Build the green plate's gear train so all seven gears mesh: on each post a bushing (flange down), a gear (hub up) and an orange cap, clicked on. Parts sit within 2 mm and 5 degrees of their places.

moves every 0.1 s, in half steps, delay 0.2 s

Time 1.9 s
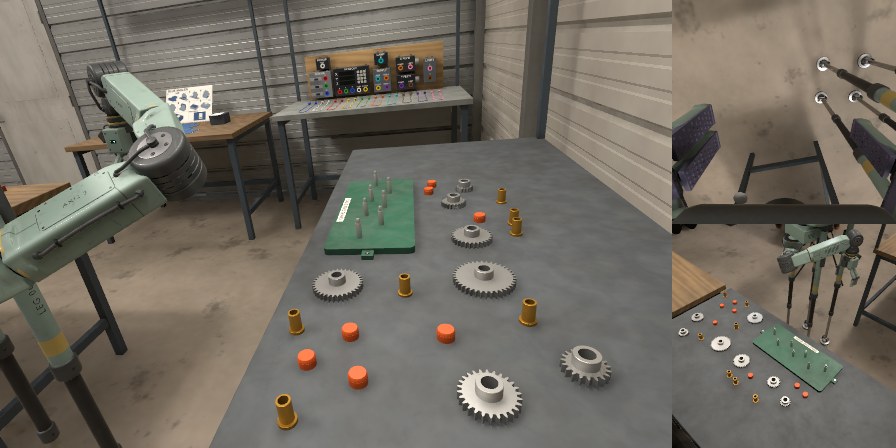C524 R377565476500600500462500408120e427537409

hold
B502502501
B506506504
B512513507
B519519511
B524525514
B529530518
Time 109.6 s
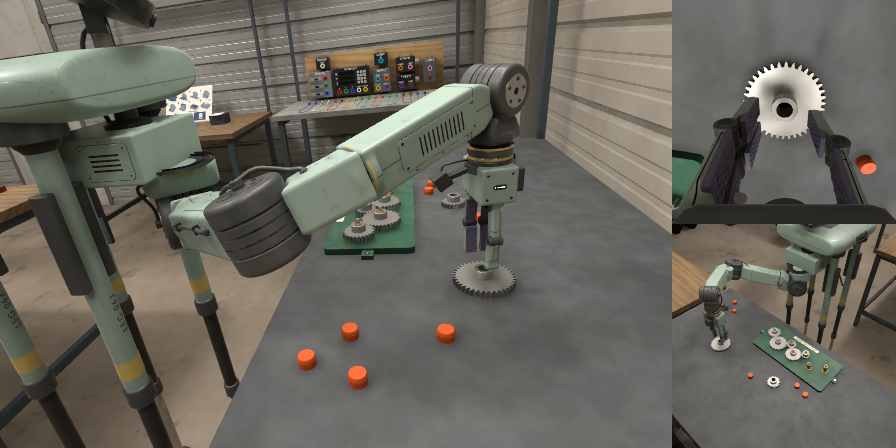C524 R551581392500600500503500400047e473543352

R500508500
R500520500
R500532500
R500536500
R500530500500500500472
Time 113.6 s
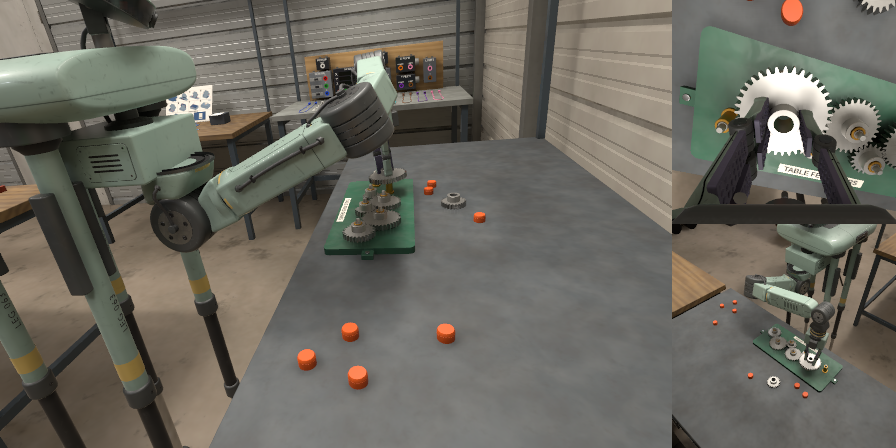C524 R523577500509600497511496401028e505530413

R502502499502526499500
R502502499502534499500
R502502499502534499500
R504506499503534503500
R504506499505532505500
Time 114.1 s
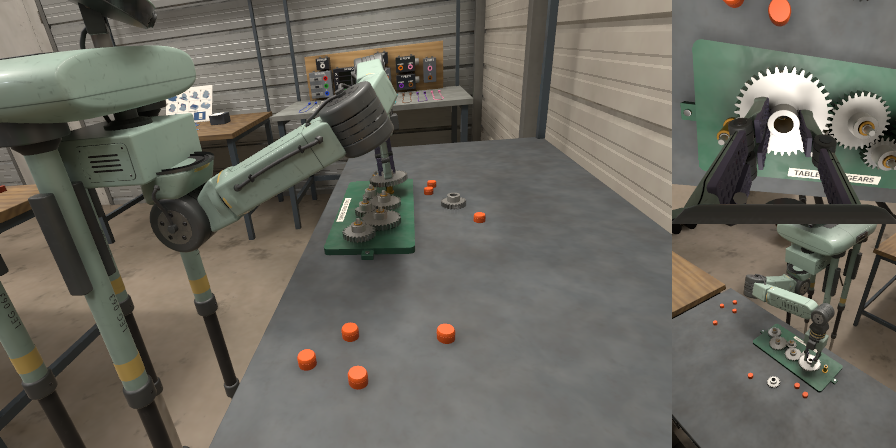C524 R524578500510599497490498400028e504528413

R502508499505520505500
R502514499505508505500
R502512499
hold
hold
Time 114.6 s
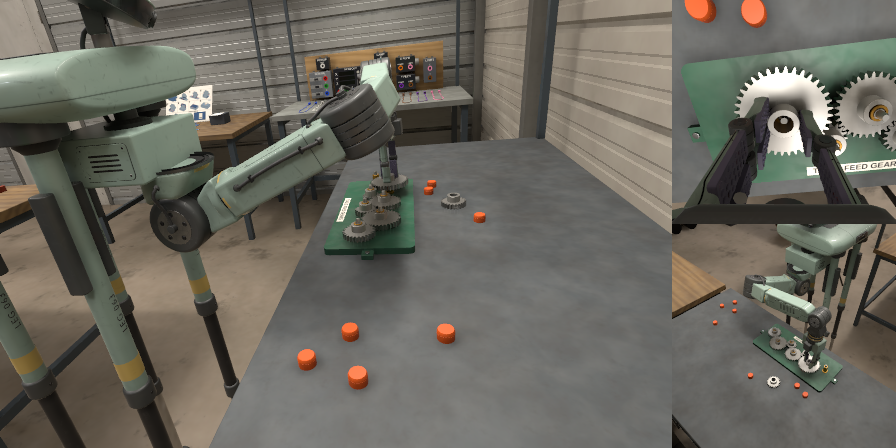C524 R525581500504600499472501404028e505530412

hold
R502504501499500504500
R500510500500500506500
R500516500
R500516500501498502500
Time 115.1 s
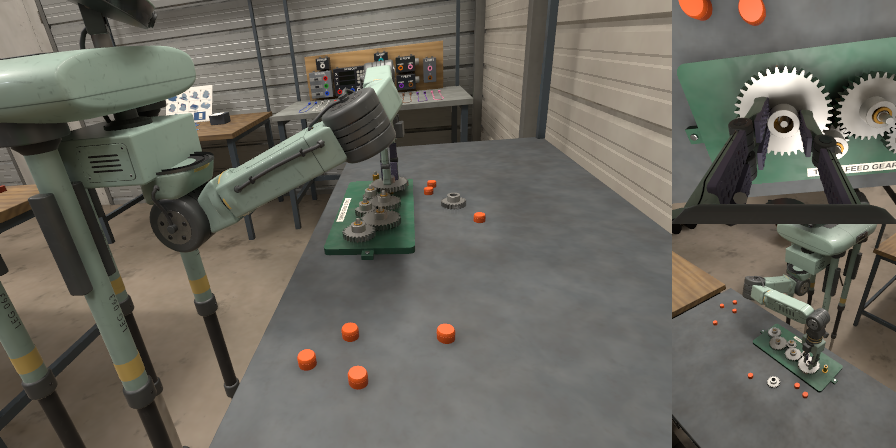C524 R525582500501600499472500404028e506532412

R500512500
R500510500
hold
hold
R500504500500500500510
hold
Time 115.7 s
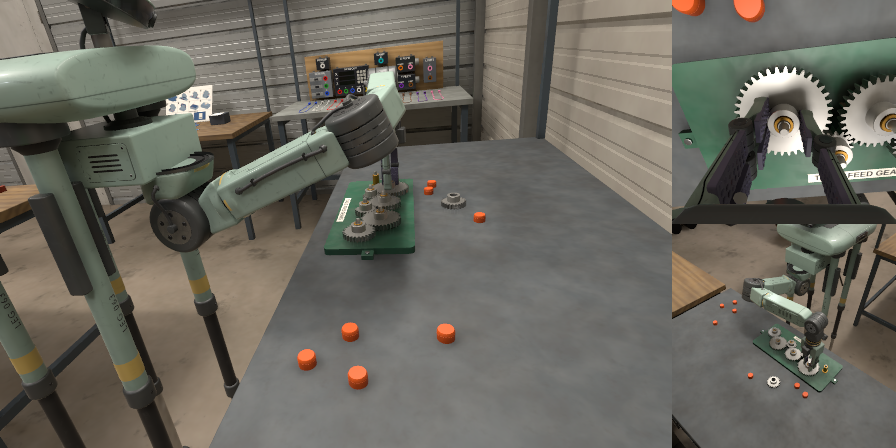C524 R525585500500600500473500404028e506533412

hold
hold
hold
hold
R500496500500500500509
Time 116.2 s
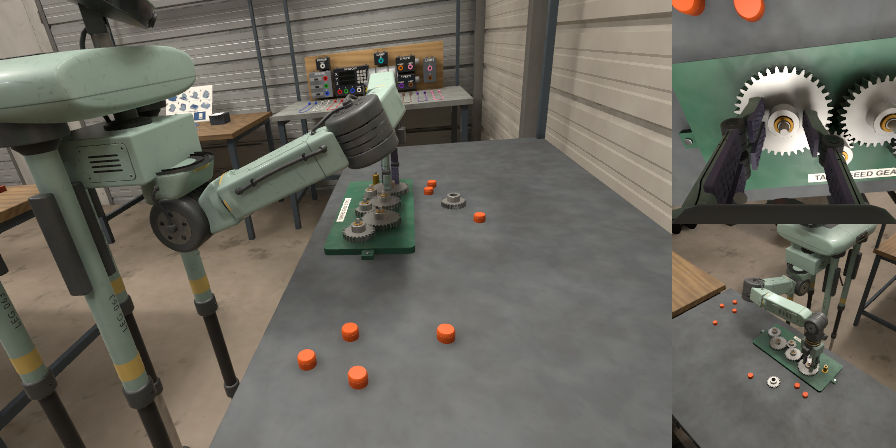C524 R525585500500600500472500404038e506533412

R500478500
R510460493
R531450480
R556458464
R578478452
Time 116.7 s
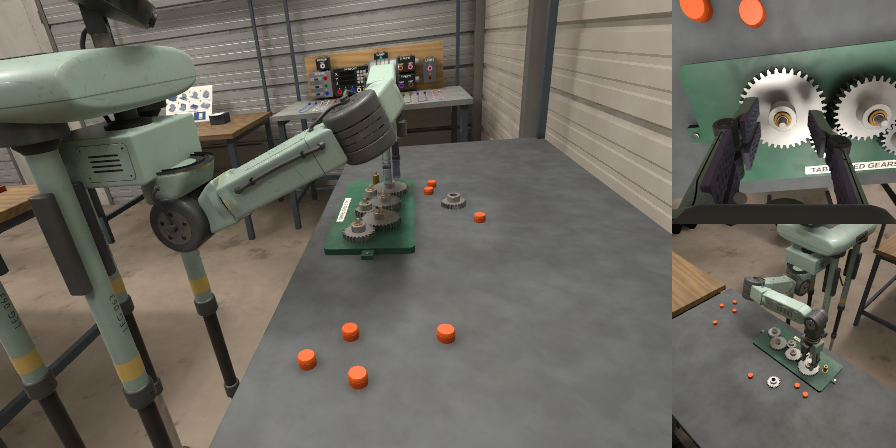C524 R528577498500600500473500404047e505531411

R591494445
R591502443
R587510444
R584520447
R568530457
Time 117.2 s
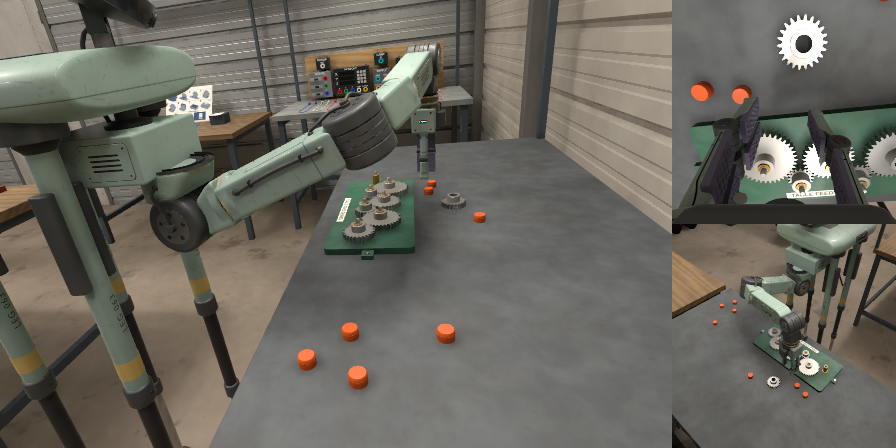C524 R551575483499600500473500404047e506533407

R538534476
R518526488
hold
R500502500
R500500500
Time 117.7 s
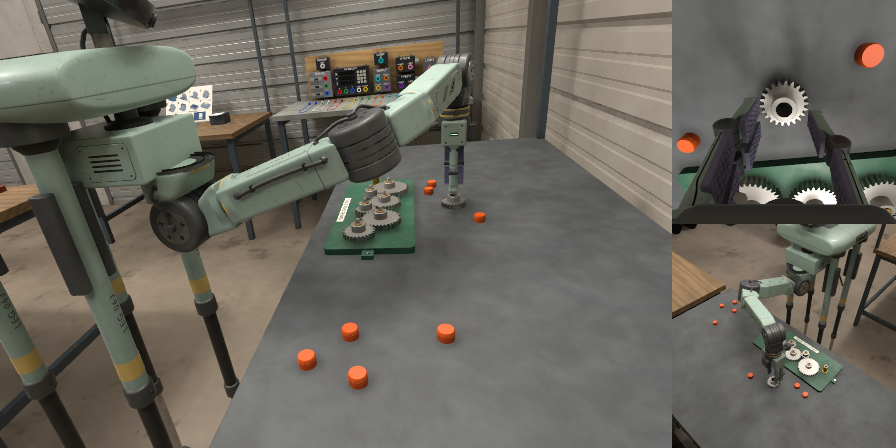C524 R561582477500600500472500404047e507538406

hold
R500508500
R500520500
R500530500
R500536500
R500528500500500500471
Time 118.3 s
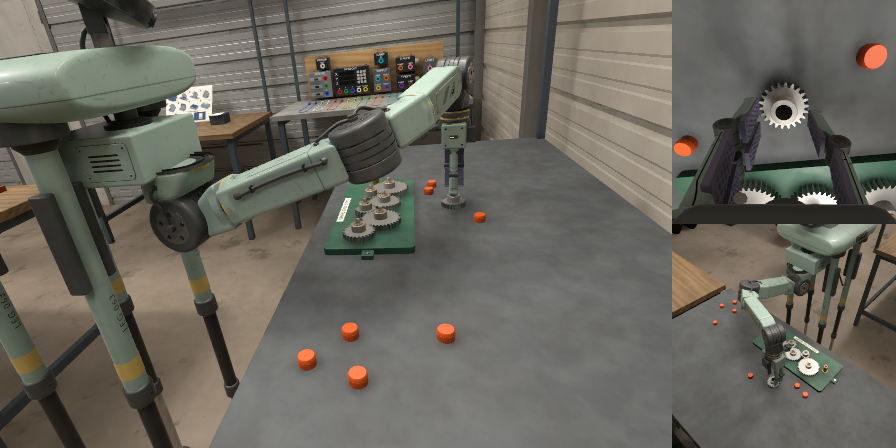C524 R561585476500600500473500404047e507539405

R500516500
R500508500
hold
hold
hold
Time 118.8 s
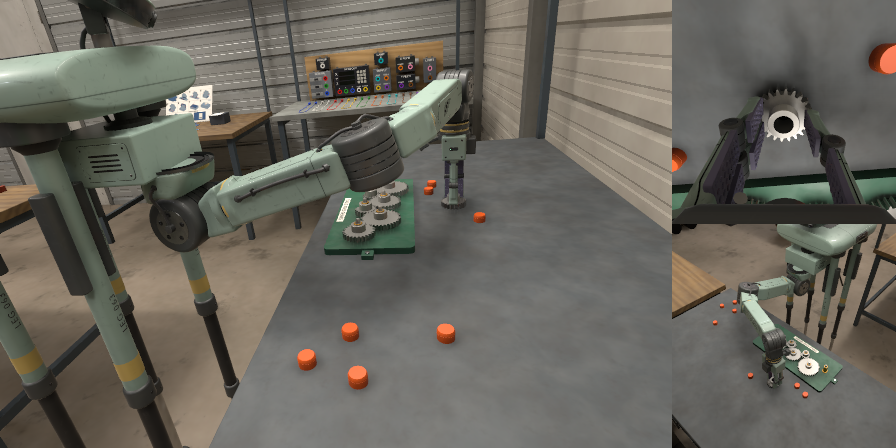C524 R561589476500600500473500404033e508541405

R500488500
R498468501
R491438508
R481420517
R459424536501500498500
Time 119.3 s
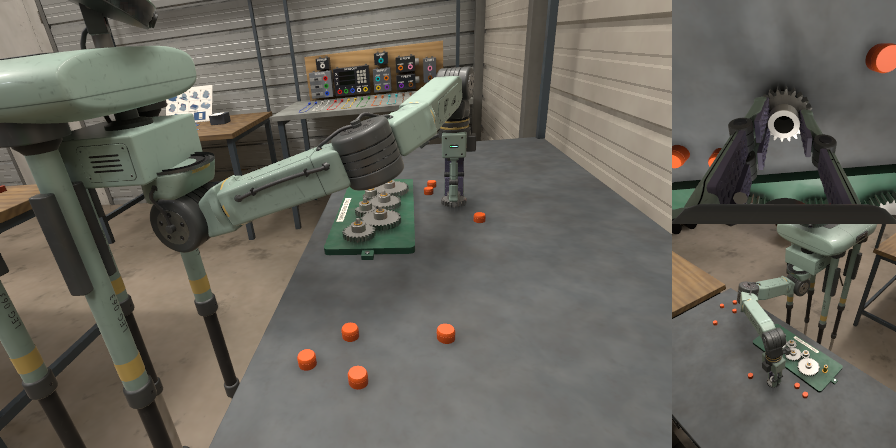C524 R560585477500600500472500404028e507538406

R441446554499500496500
R430474563499498496500
R424490568501498496500
R424498568502498494500
R422498569502498494500
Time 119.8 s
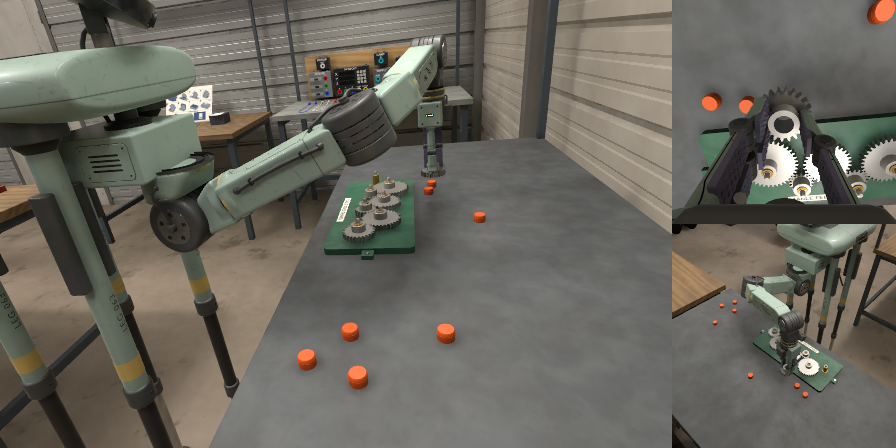C524 R547571489503600500473501404028e505530411

R421500571502498494500
R424500568501498496500
R427500567501498496500e505506547
R433504560501498496500e507512548
R450512544
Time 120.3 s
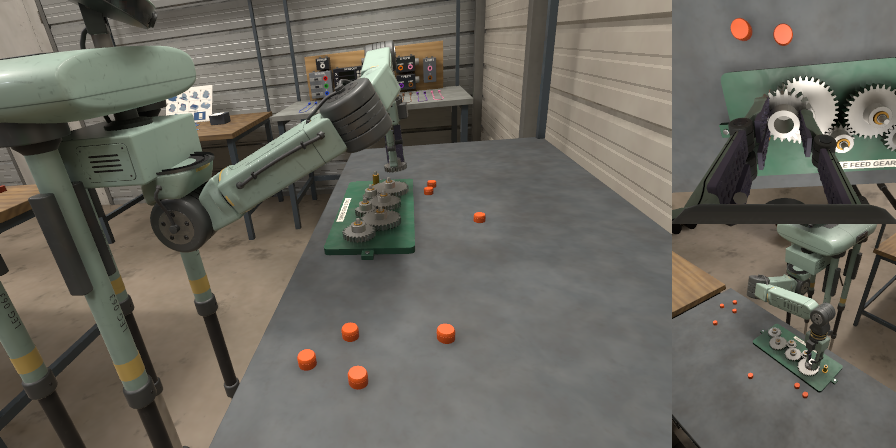C524 R526571508509600501475503403028e505528422

R472518525
R489520509
R497520503
R500516500
R500512500500498500500
